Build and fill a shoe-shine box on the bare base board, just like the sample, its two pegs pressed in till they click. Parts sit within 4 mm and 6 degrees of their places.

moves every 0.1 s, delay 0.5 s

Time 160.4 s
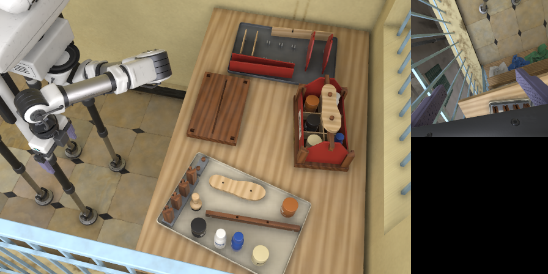C558 R400748388500600500535500594110e465717444

hold
R500498500
R500491500e500491500
R500483500e500482500
R500475500e500476500
R500472500e499475500
R500473500e499476500
R500477500e500478500
R500479500e500479500
R500480500e500479500
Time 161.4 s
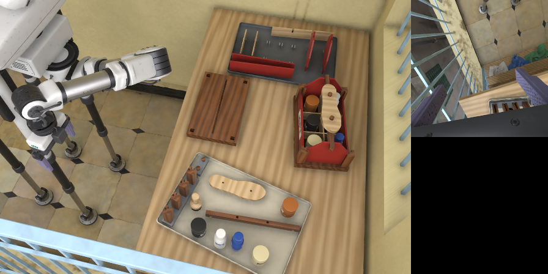C558 R400742388500600500535500594110e465711444

R500483500e501480500
R500490500e502486500
hold
hold
hold
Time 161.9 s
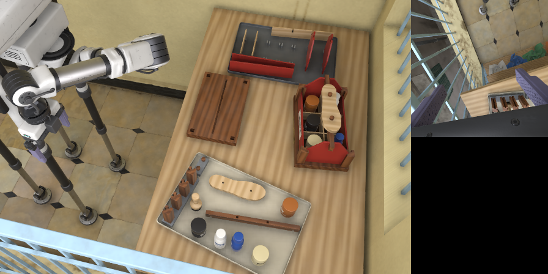C558 R400729388500600500535500594110e465700444

hold
hold
B502497506
B507491520
B514484537
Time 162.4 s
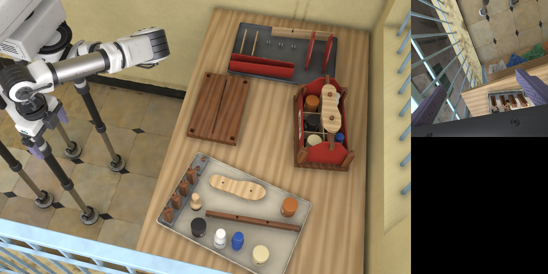C558 R400727388500600500535500594110e466696444

B517481546
B516482542
B510489527
hold
hold
hold
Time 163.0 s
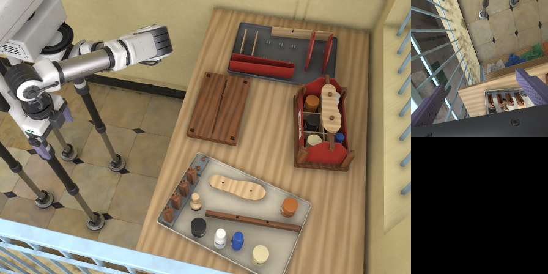C558 R408727388501600500528500596110e471696449

hold
hold
hold
hold
R514512494500490500460
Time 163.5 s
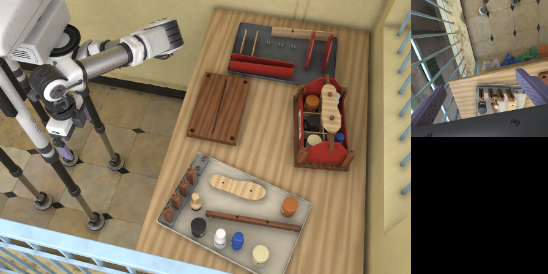C558 R416727388500600500522500598110e474696453

R530524487500480500460
R542535482500473500460
R545539481500470500500
R546542480500468500500
R546543480499469500460
R545546481499470499460
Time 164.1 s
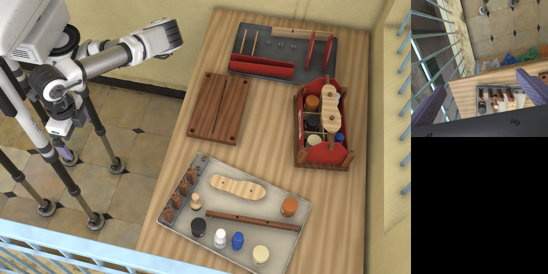C558 R418728387500600500518500598110e474697453

R544547481499471499468
R543548481500471499500
R541549482500472500500
R540551482499473500500
R539550483499474499500
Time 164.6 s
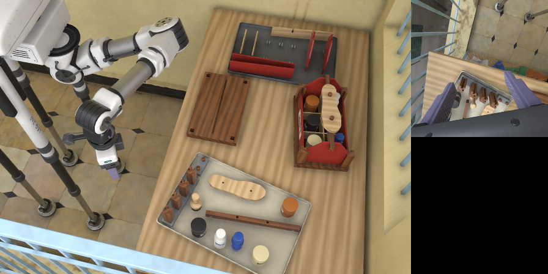C558 R443751377500600501462499592062e478704460

R534545485500477499500
R527537488500481499500
R516522492499489499500
hold
R501500499
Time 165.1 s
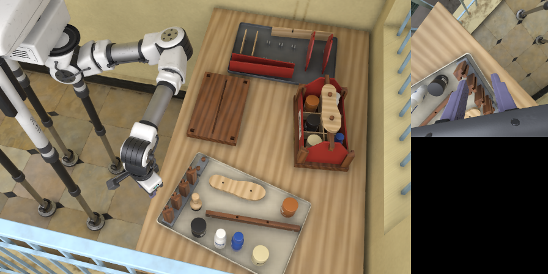C558 R464776368500600501422499563037e481714456

R500500500500500500500
R500500500
R500501500
R499508500500501500500
R499518499500502500500
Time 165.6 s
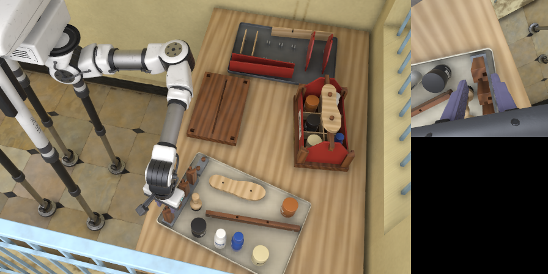C558 R473788364500600500410500544037e482719453

R499532499
R500540499
R500530501
hold
R500500500
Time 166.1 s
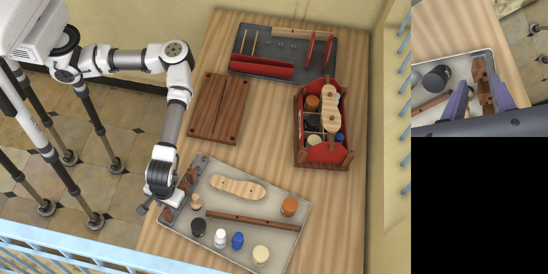C558 R473789364500600500410500545037e482720453

hold
R500500500500500500463
hold
hold
hold
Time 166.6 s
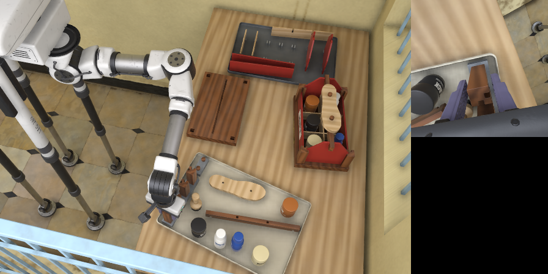C558 R473803363500600501411500546037e483727452

hold
hold
hold
hold
R500489500
R500475500
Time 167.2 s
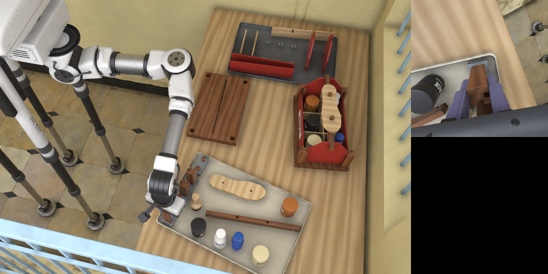C558 R473803363500600501411500546026e483726452

R500455500
R501443503500502500500
R503441517500508500500
R506449535500516500500
R511469554500523500500
R513487566501528500500
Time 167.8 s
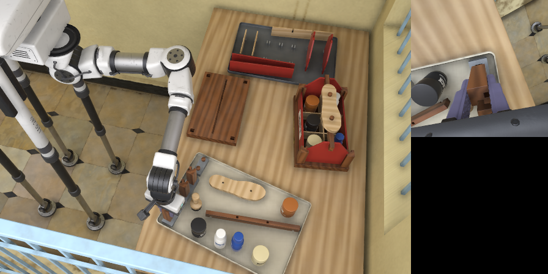C558 R473793363500600500411500546025e482722453

R514499571501531501500
R513502572501532501500
R513510571500531501500
R513518570500531500500
R513525568500530500500
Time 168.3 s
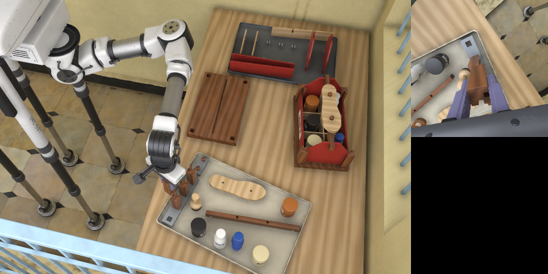C558 R477773383501600500429501570025e480712474

R513528567501529500500
R513529566501529500500
R512530563501528500500
R510531553500524500500
R507531540500518500500
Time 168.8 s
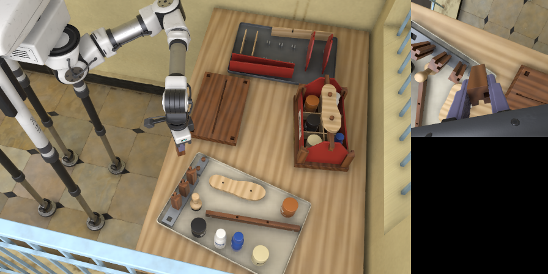C558 R484779419500600500476500597025e471721509

R504520522501510500500
R501508508
hold
hold
hold
